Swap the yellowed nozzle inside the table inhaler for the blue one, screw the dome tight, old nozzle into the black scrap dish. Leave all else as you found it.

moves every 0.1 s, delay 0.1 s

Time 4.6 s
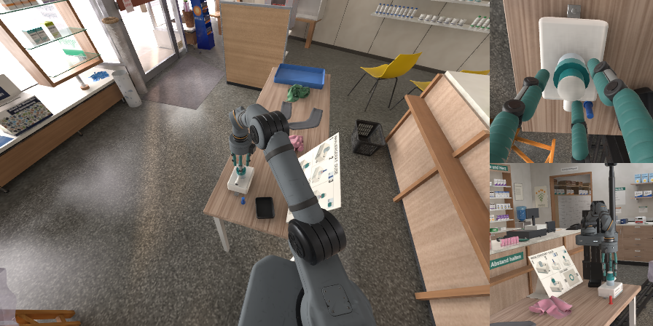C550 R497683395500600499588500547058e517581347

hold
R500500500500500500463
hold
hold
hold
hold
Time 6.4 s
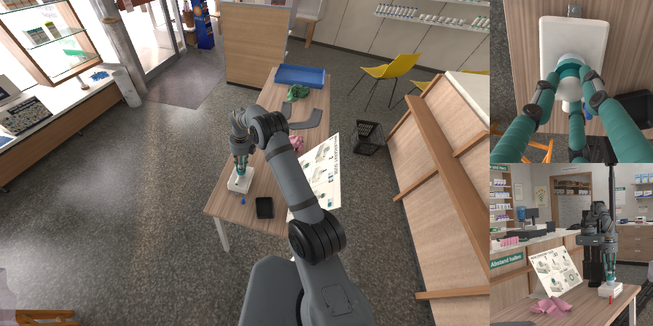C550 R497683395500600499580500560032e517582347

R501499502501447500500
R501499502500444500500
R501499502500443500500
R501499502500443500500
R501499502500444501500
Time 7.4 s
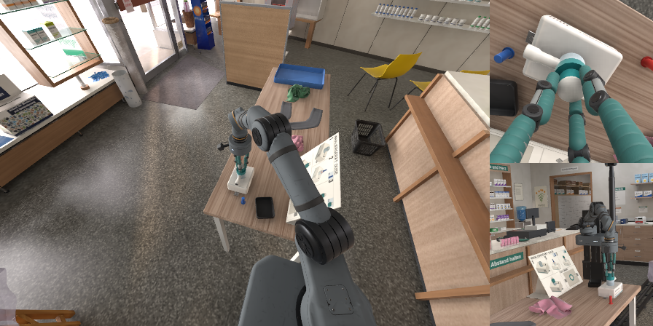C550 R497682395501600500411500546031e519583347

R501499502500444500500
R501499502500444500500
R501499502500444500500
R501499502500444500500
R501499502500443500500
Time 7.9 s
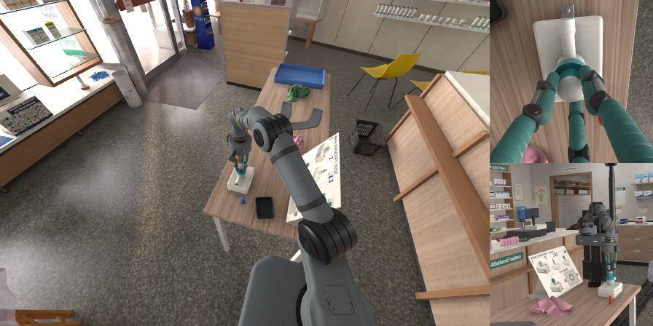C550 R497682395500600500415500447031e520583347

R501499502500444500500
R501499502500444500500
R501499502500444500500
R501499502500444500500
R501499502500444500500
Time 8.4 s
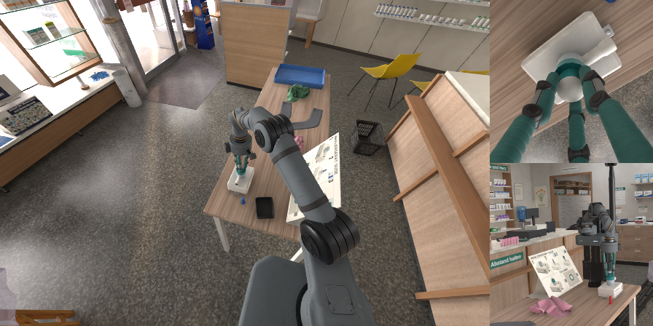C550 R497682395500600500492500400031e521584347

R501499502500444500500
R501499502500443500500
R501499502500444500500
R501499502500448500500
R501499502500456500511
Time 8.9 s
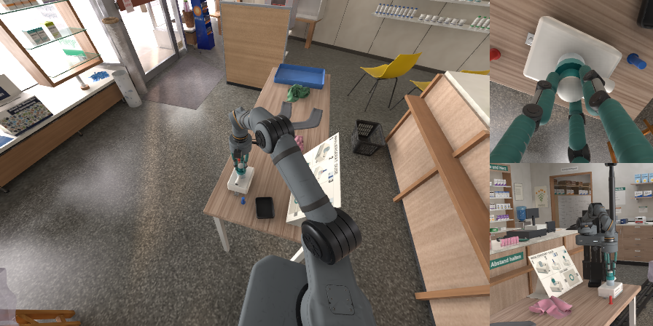C550 R497682395500600500587500450031e521585347

R501499502500473500500
R501499501500490500500
hold
R500500499500503500500
R500501499500516500500
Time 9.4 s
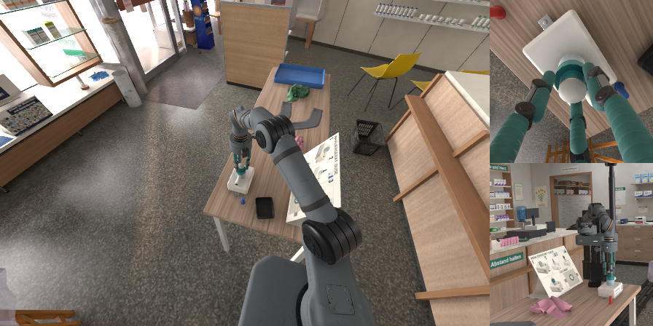C550 R497681395500600500598500481043e521585347

R500500500500531500500
R500500500500543500500e501502500
R500500500500549500500
R500500500500552500500
R499500500500553500500
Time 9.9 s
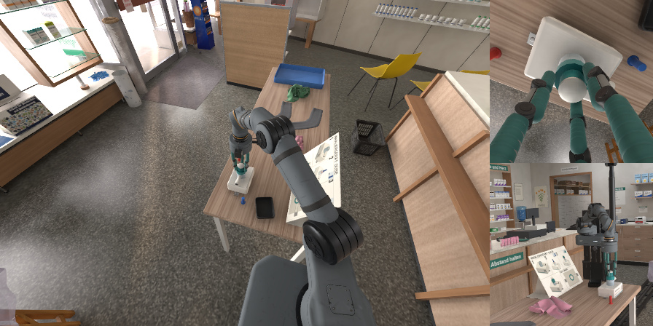C550 R497681395500600500563500423043e521585347

R499500500500553500500
R500500500500554500500
R501500500500554500500
R500500500500553500500
R500500500500553500500
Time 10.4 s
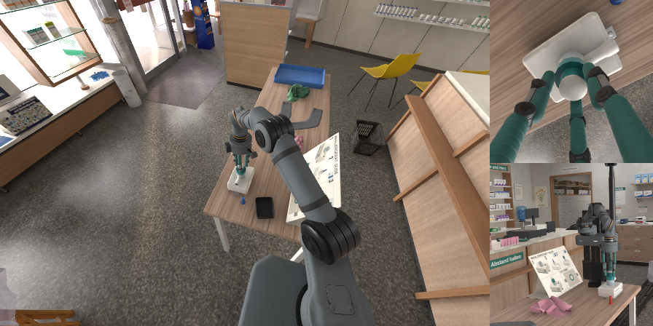C550 R497681395500600500469500405043e520584347

R500500500500553500500
R500500500500553500500
R500500500500553500500
R500500500500553500500
R500500500500553500500
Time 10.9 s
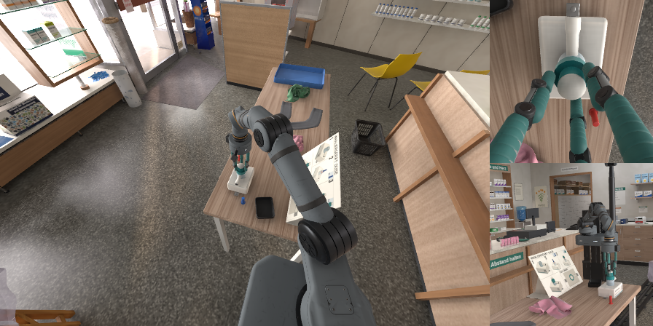C550 R497681395501600500403500474043e520583347

R500500500500553500500
R500500499500553500500e502500499
R500500500501553500500
R500500500501552500500
R499500500500549500500
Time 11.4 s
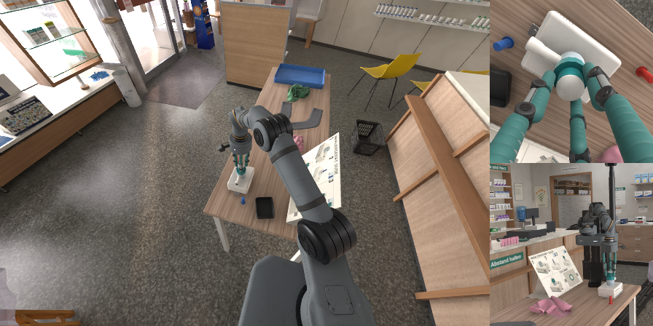C550 R497681395500600500425500566043e520583347

R499500500500542500500
R500500500500525500500
R501499500500509500500
hold
R499500500500500500478
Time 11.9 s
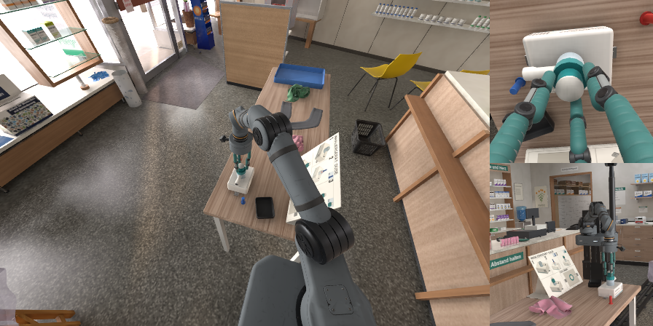C550 R497681395500600500467500594043e519582347

hold
hold
hold
hold
hold
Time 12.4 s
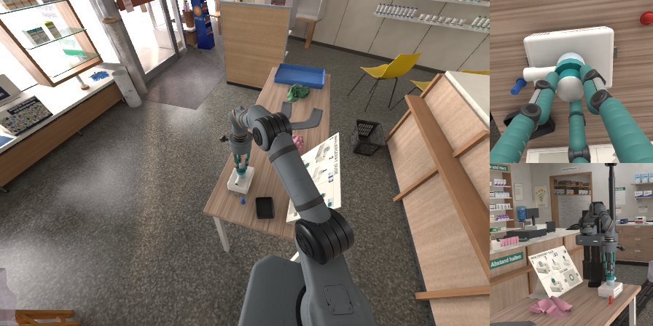C550 R496681395500600500467500594033e519582347

hold
hold
hold
R501500501
hold
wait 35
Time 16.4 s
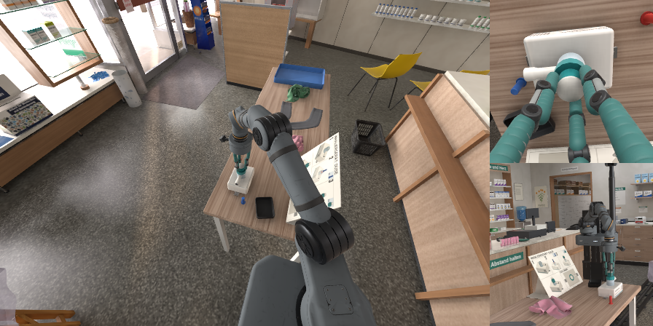C550 R497681395500600500467500594032e519582347

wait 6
R501500501500484500500
R501500501500468500500
R501500501500456500500
R501500501500450500500
R501499501500447500500
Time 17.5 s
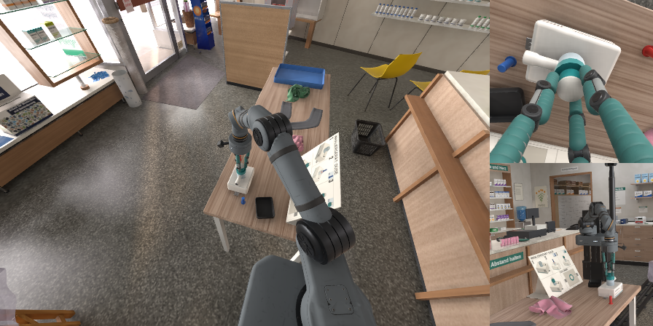C550 R496681395500600500420500560032e520583347

R501499501500446500500
R502499501500446500500
R502499501500446500500
R502499502500446500500
R502499502500446500500
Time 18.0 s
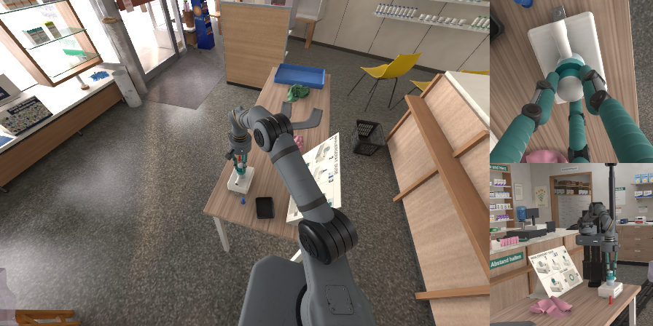C550 R496681395500600500406500465032e520583347

R502499502500446500500
R502499502500447500500
R501499502500446500500
R501499502500446500500
R501499503500446500500
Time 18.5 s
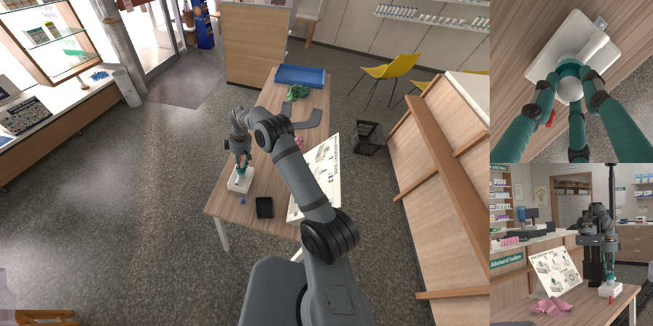C550 R496681395500600500479500402032e521584347

R501499503501446500500
R501499503501446500500
R501499503501446500500
R501498503501446501500
R500498503501447501500
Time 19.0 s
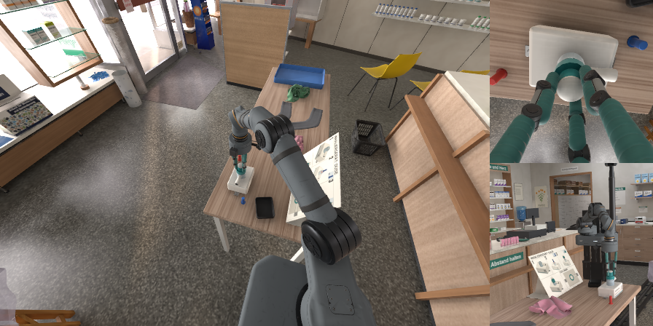C550 R497681395500600500570499429032e521584347

R500498502500451501500
R500498502500458501500
R500498502500474501500
hold
R500500502501498500500
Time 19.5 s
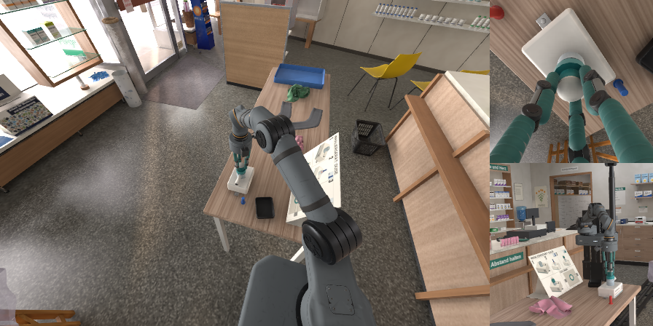C550 R497680395500600499598500481032e522584347

hold
hold
R500487501
R499475500
R495475493500503500500
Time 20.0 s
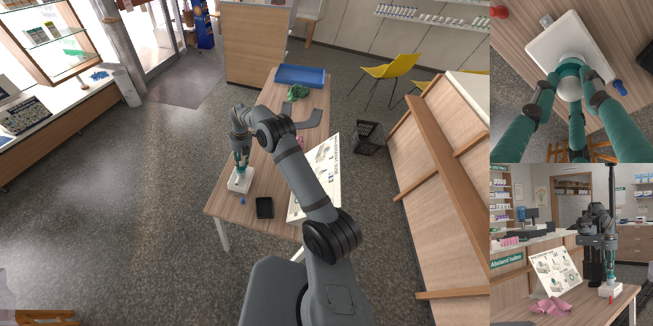C550 R497675395500600500598500481032e522581345

R489483486500506500500
R479497475499511500500
R472509466499515500500
R468519462500517499500e483499482
R469525462500518499500
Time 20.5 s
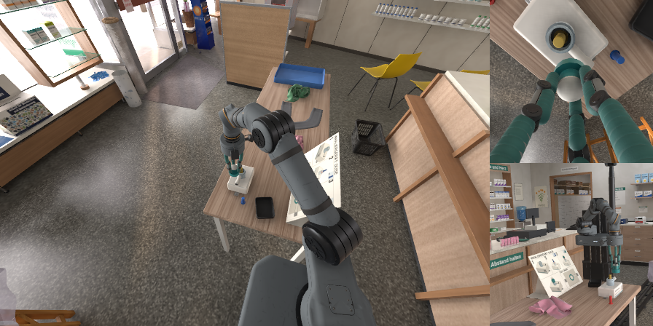C550 R485675381500600501592500460032e516576338

R472531465499519500500
R474535469499519501500
R479539475500517501500
R484540481500515501500
R490537488500512501500
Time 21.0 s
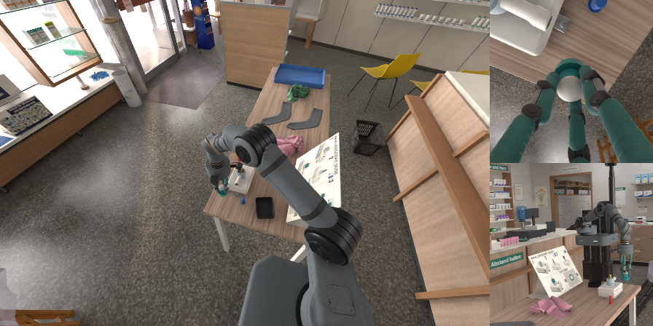C550 R473695366501600500574500433032e506585334

R494532494500509501500
R498524498500505501500
R500516499
R501508500
hold
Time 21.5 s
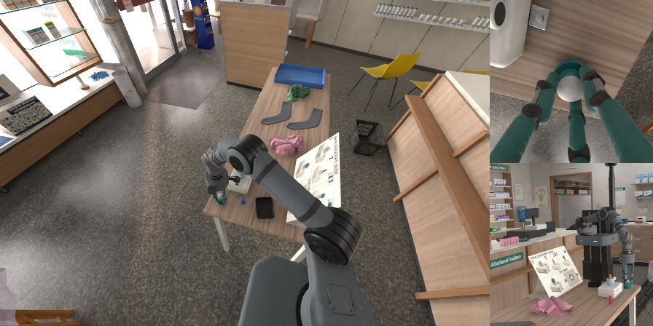C550 R471706364500600500568500427032e502592335

hold
R500500500
hold
hold
hold
R500500500500500500514
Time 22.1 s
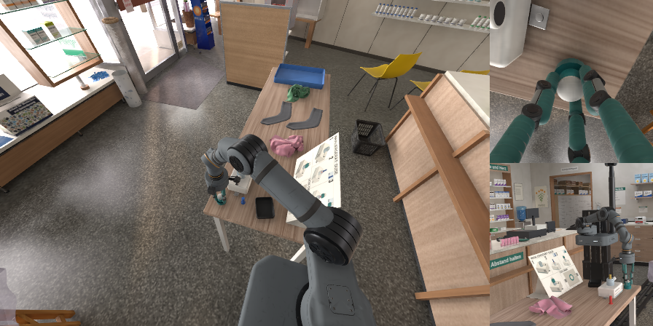C550 R471706364500600500568500427032e503592335

hold
hold
hold
R500495500
R501481501502500499500
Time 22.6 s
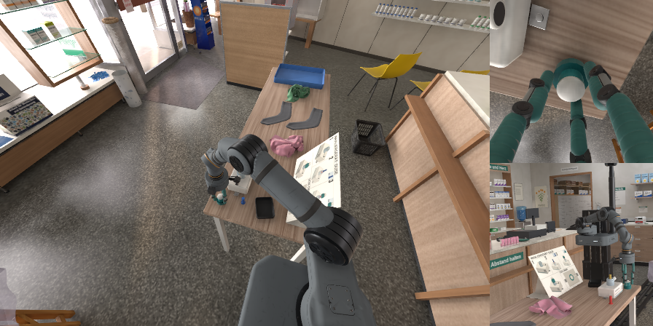C550 R471706364500600500568500427046e503591334

R503469503505499499500
R507465506511497498500
R512467510515496497488
R516472513517496497500
R519478516517497497500
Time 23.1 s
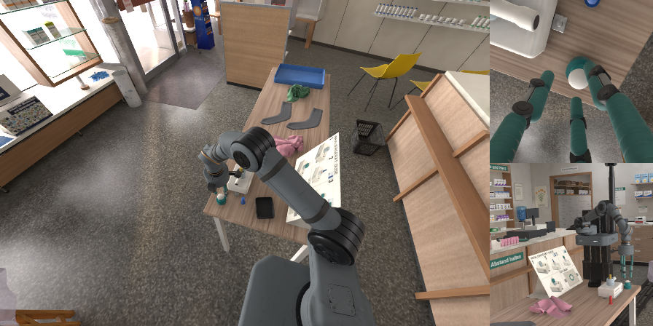C550 R475690368502598518572511431042e508577326

R520481517517497496500
R521483518517496495500
R522485519517496495500
R523486519517497496500
R523488519516497496500
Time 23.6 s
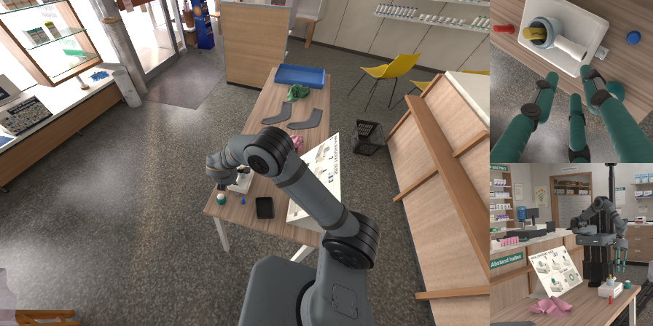C550 R486680377506588547577526442034e517574318

R521490518514497496500
R517494515511498497500
R512496511508499498500
R506498506
hold
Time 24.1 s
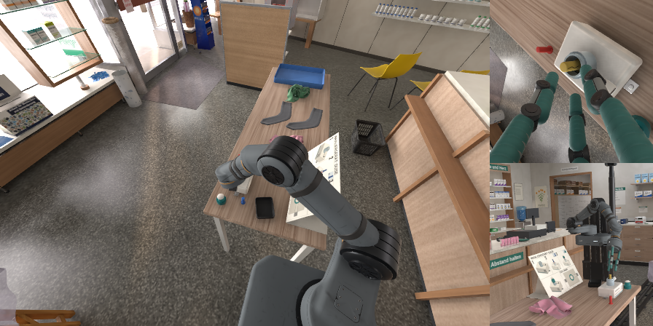C550 R495676385508576564581533451034e522576315

R500500500
hold
R501503503
R501509513
R501514521
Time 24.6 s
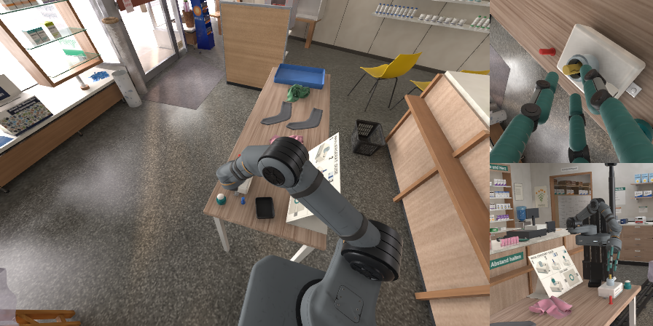C550 R495677386508576565581533451034e521578317

R502514523
R501512519
R502508514
R501505509
R500502504
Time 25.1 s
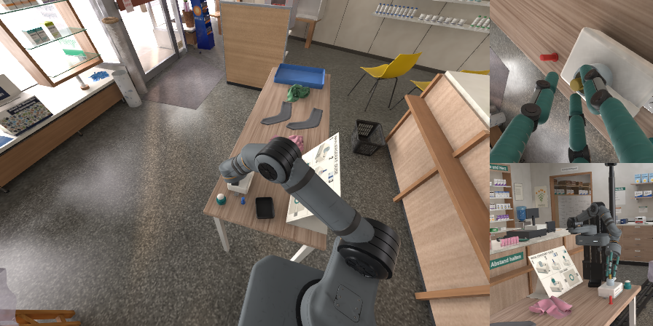C550 R496683396508576564581533451034e521584323

R500501501
hold
R500500500500500500474
hold
hold
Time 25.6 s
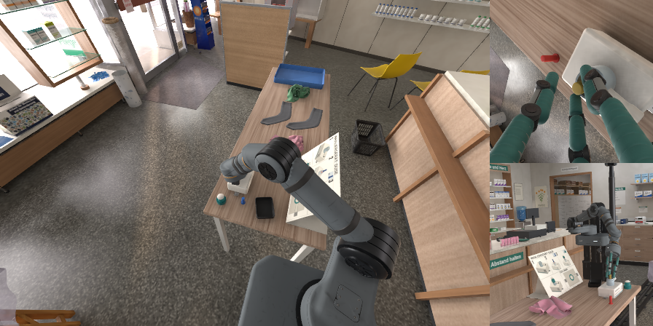C550 R496684396508576564581533451030e521584323

hold
hold
hold
hold
hold
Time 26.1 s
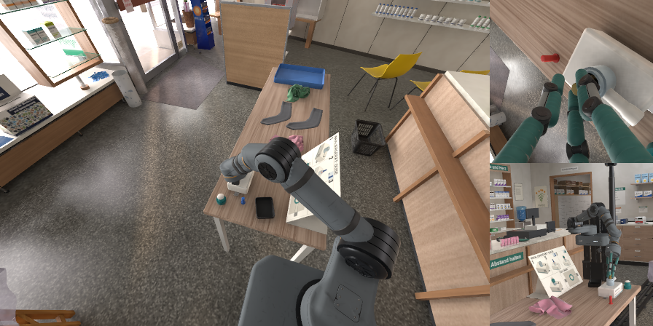C550 R496684396508576564581533451018e521584323

hold
hold
R500488500
R500475500
R501461498500501500500
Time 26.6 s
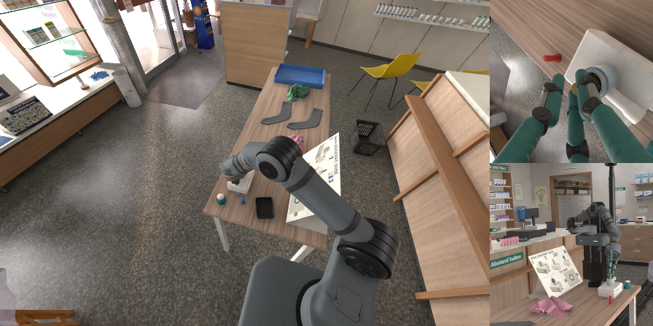C550 R496679396508576565581533451018e522580322

R504455495500502500500e510468489
R509459488499503499500e513469485
R514470481499504499500
R520487474499504500500
R524503469499504500500
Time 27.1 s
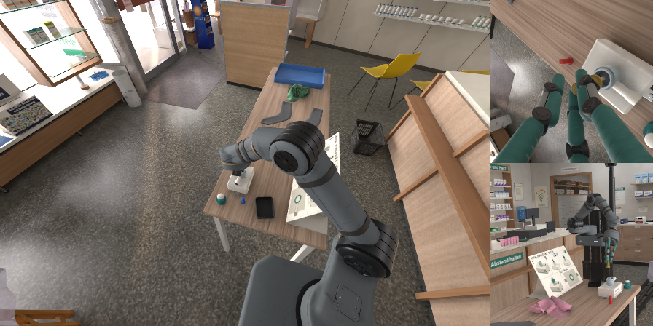C550 R502661388511576564578533447018e529565314

R527518466499504500500
R526528464498505499500
R525534465498505499500
R524536468499505500500
R523539470499504500500
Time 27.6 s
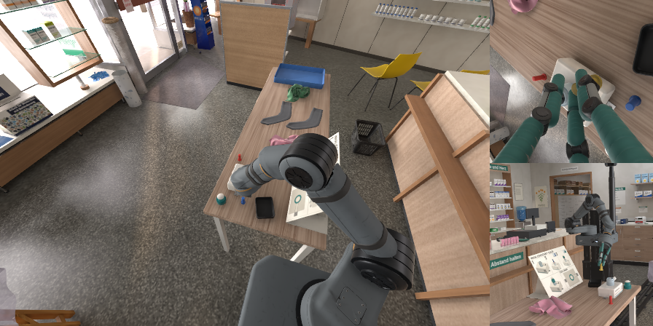C550 R515675370516577562574532441018e531569306

R522540470498504500500
R520539473498504500500
R517537477499503501500
R513533481499502501500
R510528486499502500500
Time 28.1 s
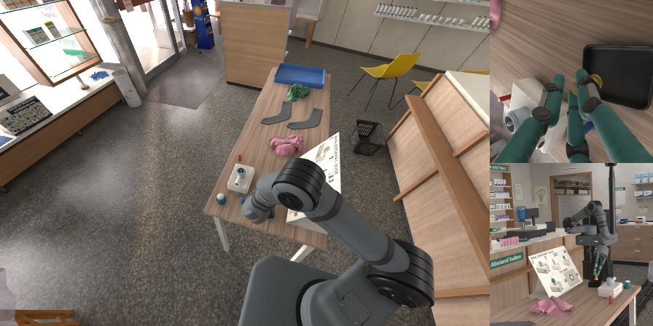C550 R525694357519578560570532436018e529580302

R505521493
R501516498
R500508499
hold
hold
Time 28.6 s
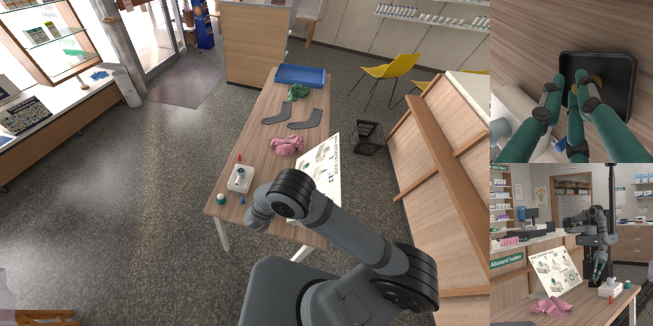C550 R526702355520578559569531435018e526588302

hold
R500500501500500500516
hold
hold
hold
